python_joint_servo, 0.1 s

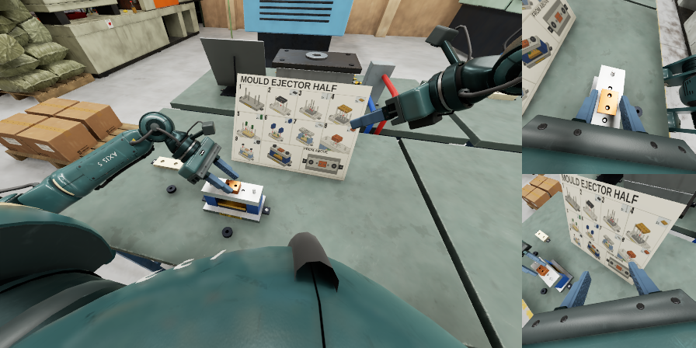R joints 92 58 -76 114 -91 60 14, 506 -141 1126, 49 51 -71, 71 -70 -1, 68. L joints 28 58 -28 119 -80 76 -48, 375 162 972, -1 -70 -71, -100 1 0, 39. Torso joints 412. Base. Head 13 48. Camera 106 17 1338, 65 15 -75, 22 -98 0
right.servo_j([1.610, 1.008, -1.327, 1.993, -1.596, 1.050, 0.239])
right.gripper.move(0.068)
left.servo_j([0.492, 1.008, -0.495, 2.083, -1.398, 1.330, -0.844])
left.gripper.move(0.039)
torso.move(0.412)
base.move(0.000, 0.000, 0.000)
head.move(0.221, 0.846)

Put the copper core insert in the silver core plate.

left.servo_j([0.514, 1.007, -0.491, 2.089, -1.387, 1.344, -0.825])
